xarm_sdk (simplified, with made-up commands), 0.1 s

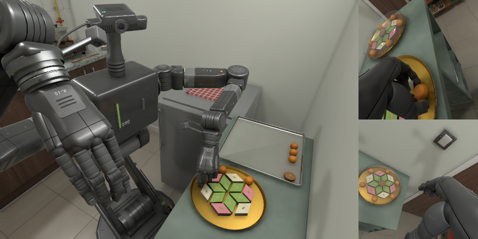R 424 -321 398, 0 0 -100, 100 0 0, 96, tips 15 -12 123, 21 106 124, 4 106 125, -13 107 122, -28 104 102. L 396 38 25, 0 1 -100, -48 88 1, 22, tips 15 -22 124, 15 -72 125, 7 -44 68, -10 -41 60, -22 -41 54. Base. Camera 669 -420 655, -53 63 -57, 76 66 2
right.set_servo_cartesian([423.9, -321.4, 398.0, 180.0, 0.1, 89.9])
right.set_gripper_position(850)
right.move_thumb(14.9, -12.0, 123.1)
right.move_index(21.1, 105.6, 124.2)
right.move_middle(3.9, 106.3, 125.3)
right.move_ring(-12.6, 106.7, 121.6)
right.move_little(-28.2, 104.3, 102.2)
left.set_servo_cartesian([395.5, 38.3, 24.8, 179.6, 0.1, -151.3])
left.set_gripper_position(192)
left.move_thumb(14.9, -21.5, 124.2)
left.move_index(15.3, -72.2, 125.0)
left.move_middle(6.6, -44.2, 68.2)
left.move_ring(-9.5, -40.9, 60.0)
left.move_little(-21.7, -40.9, 54.3)
base.move(0.0, 0.0, 0.0)

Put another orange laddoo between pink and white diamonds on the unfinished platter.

right.set_servo_cartesian([423.8, -321.4, 398.1, 179.9, 0.1, 89.9])
left.set_servo_cartesian([396.0, 40.1, 42.5, 179.8, 0.2, -151.0])
left.set_gripper_position(206)
left.move_thumb(15.0, -19.9, 124.2)
left.move_index(15.3, -73.1, 125.0)
left.move_middle(6.6, -43.3, 72.0)
left.move_ring(-9.5, -40.3, 64.1)
left.move_little(-21.7, -39.9, 57.3)
